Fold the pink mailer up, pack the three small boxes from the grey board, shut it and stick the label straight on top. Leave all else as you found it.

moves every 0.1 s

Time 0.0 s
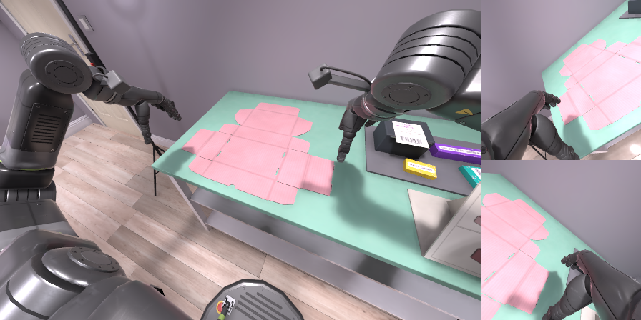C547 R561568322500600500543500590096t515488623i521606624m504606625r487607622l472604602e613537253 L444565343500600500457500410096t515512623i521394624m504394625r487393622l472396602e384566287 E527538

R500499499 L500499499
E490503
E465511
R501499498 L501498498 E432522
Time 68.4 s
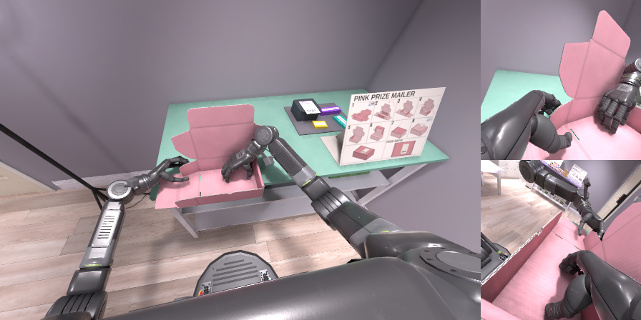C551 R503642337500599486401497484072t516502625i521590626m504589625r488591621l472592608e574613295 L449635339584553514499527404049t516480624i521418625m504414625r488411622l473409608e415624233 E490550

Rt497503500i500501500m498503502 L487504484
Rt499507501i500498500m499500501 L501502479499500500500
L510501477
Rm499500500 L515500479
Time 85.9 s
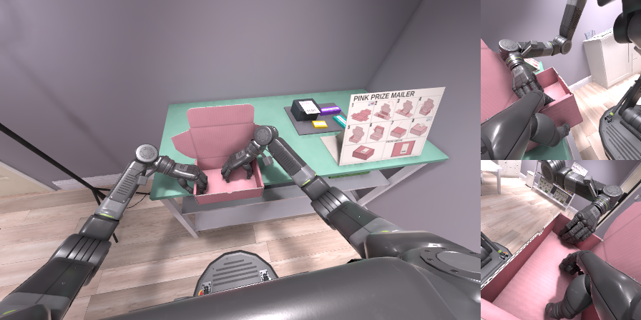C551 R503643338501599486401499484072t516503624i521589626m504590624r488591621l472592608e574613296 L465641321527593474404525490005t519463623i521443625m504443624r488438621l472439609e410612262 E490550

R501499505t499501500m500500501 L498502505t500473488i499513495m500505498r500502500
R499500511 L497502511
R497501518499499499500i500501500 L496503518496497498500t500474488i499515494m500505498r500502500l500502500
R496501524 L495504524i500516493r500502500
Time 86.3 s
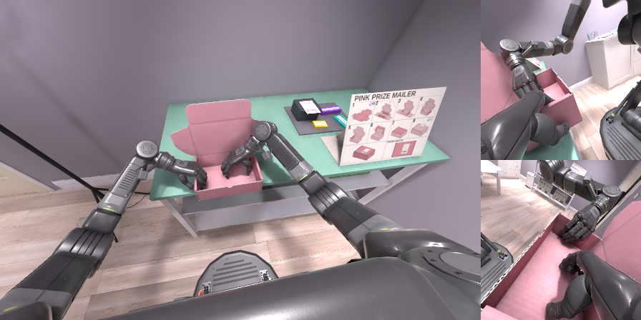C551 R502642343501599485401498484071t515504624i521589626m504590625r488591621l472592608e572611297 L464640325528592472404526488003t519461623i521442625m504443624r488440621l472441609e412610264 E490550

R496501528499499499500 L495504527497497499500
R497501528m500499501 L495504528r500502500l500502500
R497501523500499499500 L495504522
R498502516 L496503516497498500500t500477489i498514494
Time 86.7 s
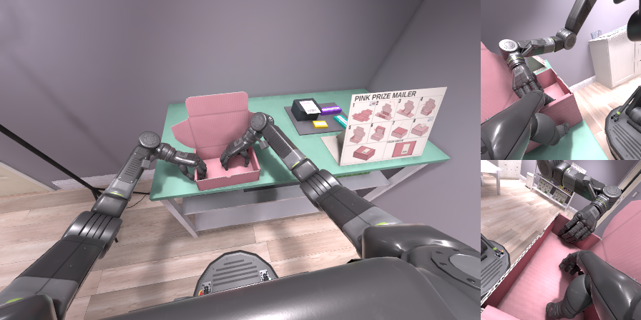C551 R500642353501599484401498483071t515504624i521590626m504591625r488591621l472592608e565605304 L462640335529592472404526487003t519461623i522442625m504444624r488442621l473443609e416606272 E490550

R499505508 L497501508t499480492i498512496m501503499r500501500
R501508502 L498498503t499486495i499508497m501502499
R502511500 L498496501t500495498i501503499m500501499
R502513499 L498494502t501499500i501500500m499500500r500499500
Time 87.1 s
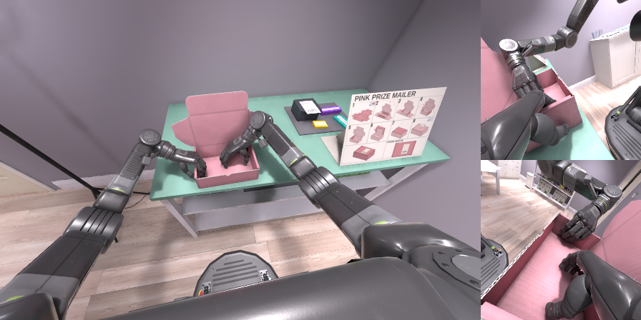C551 R500642355500599485402498483071t516504624i521590626m505590625r488591621l472592608e564603306 L462640337528591471404525486006t517463624i521442625m504443624r488443621l473443609e417604275 E490550

Rm500499502 Lt502499499i501499500m499499500r500498500l500499500
R503513498m499499502 Lt501500500i500499500m500498500r500497500l500498500
L499500500t501501499i500498499r500497500l500497500
Rt497500501 Lt500505500i500495500m500495500r500494500l501496500
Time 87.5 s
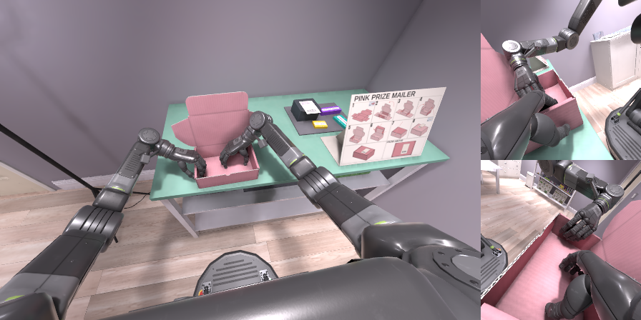C551 R500643355500599485402498483072t517503624i521590626m505589625r488591621l472592608e563603306 L462638337529591470405526485009t519464623i522439625m504441624r488439621l473440609e417603276 E490550

Rt497501501 Lt498507500i500493500m500494501l500490500
Rm498500503 Lt497506501r500496501l500491499
Li499499500l500492499
Rt496501500 L500499501501499500500t498502500i499500500m500498500r500498501l500494499
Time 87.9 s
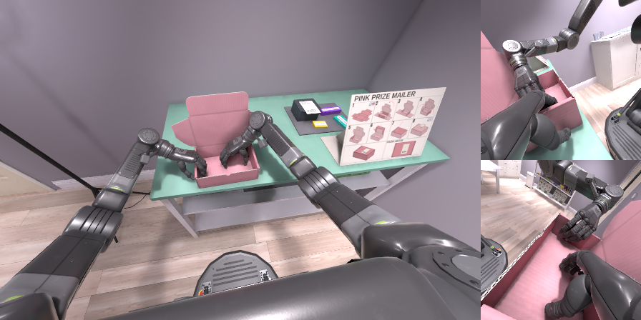C551 R500642355500599486402498483072t516503625i521590626m505589625r488591621l472592608e563603306 L461638337529591470405526485022t516471624i522433625m504436625r488434622l473431609e417603276 E490550

Rm498502502 L500491503505498499500t499501500l499499500
L499483505509497499500t499502500
L499479505511497499500l500503501
Rt496502499m498502502 L500478505510497499500t500502500i500498500m501498500r500498500l500500501
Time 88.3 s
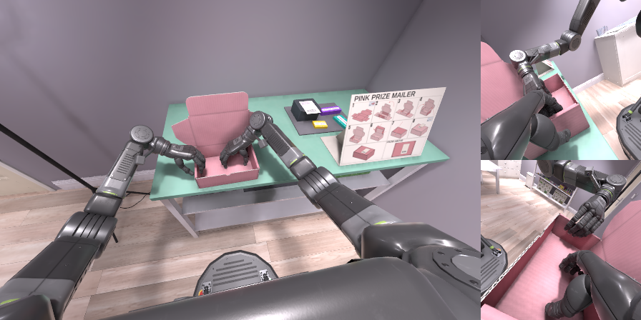C551 R500642355500599486402497483072t516503625i521590626m504589625r488591621l472592608e563603306 L461632339531594484406529484024t515473624i521434625m503434625r488433622l473430609e413605273 E490550

L500476501501500495500
Rt495502499m497503502 L499473498492503490500t500503500i500497500m500497500r500497500l500498500
L493475500486499487500
L487478504483493486500t500503500i500498500m500497500r500498500l500498500
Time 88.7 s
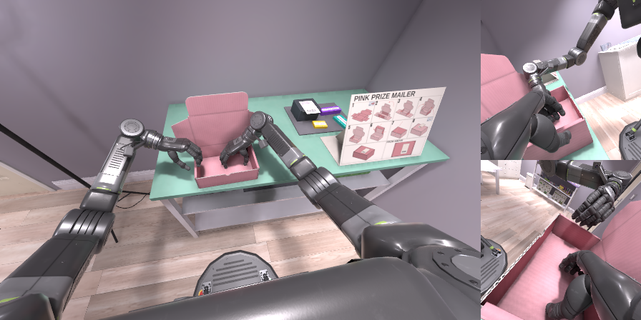C551 R500642355499599485402497483072t515503624i521590626m504590625r488591621l472592608e563603306 L459621338545586474411540479030t515476624i521431625m504431625r488430622l473428609e413603274 E490550

L480483508481486487500
L476487512480482489500t500502500i500498500m500498500r500498500l500498500
L474490513480479490500
L475491513480479491500t500502500i500498500m500498500r500497500l500497500
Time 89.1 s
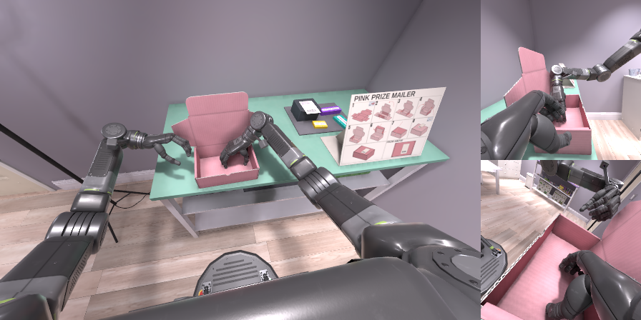C551 R500642355499599485402497483072t515503624i521590626m504590625r488591621l472592608e564603306 L450614342566568467428543445034t515478624i521429625m504429625r488428622l473426609e410602273 E490550

Rt495502501 L474491513480479491500t500502500i500498500
L476490513480480490500t500503500i500498500m500498500r500498500l500498500
Rt495503500m498503501 L476491514481480490500t500502500
L478492517481479491500t500502500i500498500m500498500r500499500l500498500e489501489
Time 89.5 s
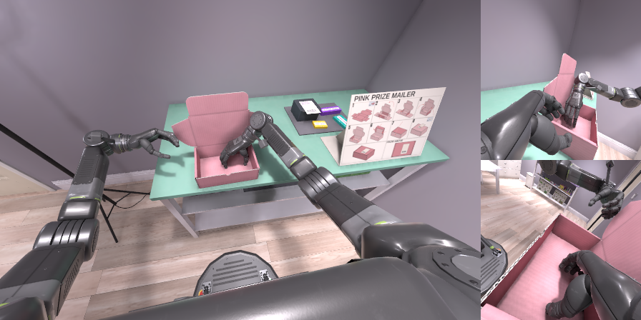C551 R500642355500599485402498483072t515503625i521590626m504590625r488591621l472592608e564603306 L441609348584548473455532417039t515480624i521426625m504427625r488426622l473424610e407603269 E490550

L480495524480479491500i500499500
Rm499503502 L483497532480479490500
L486500542481480491500
L491502548483482492500
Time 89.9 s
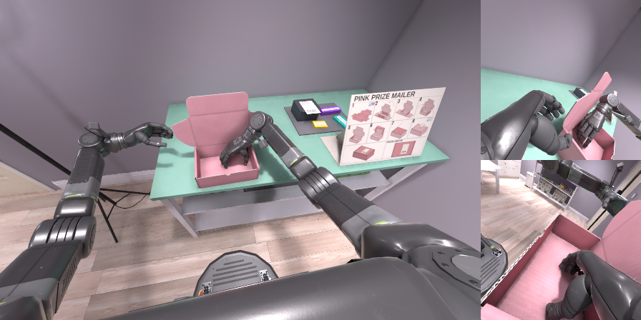C551 R500643355500599486402498483072t515503624i521590626m504590625r488591621l472592608e564603306 L434608362595530489485510402041t515481624i521426625m504425625r488425622l473422610e406601270 E490550

L500506547485483493500
L509508542487485494500
L522510527492491497500
L531511513497497499500
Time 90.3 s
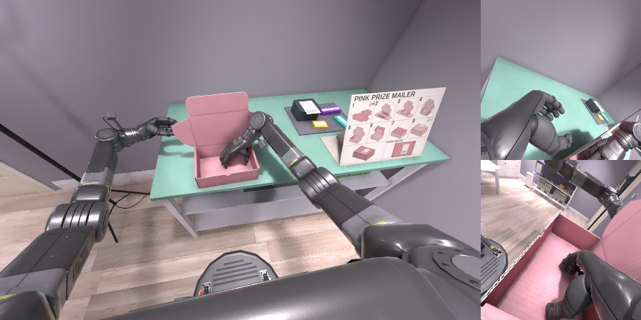C551 R500643355500599485402498483072t515504624i521590626m504590625r488591621l472592608e564603306 L439611377598522501502495400041t515481624i521426625m504425625r488425622l473422610e412598278 E490550

L524508504
hold
L501501501
hold
hold
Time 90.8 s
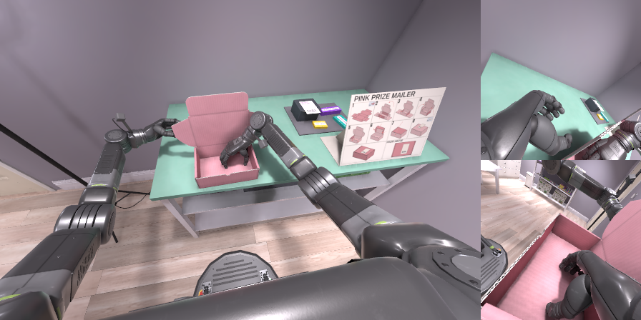C551 R500643355500599485402498483072t515504624i521590626m504590625r488591621l472592608e564603306 L443612377598522501502495400041t515481624i521426625m504425625r488425622l473422610e414600277 E490550

Rt495502501m498503503
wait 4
Rt494502499
hold
hold
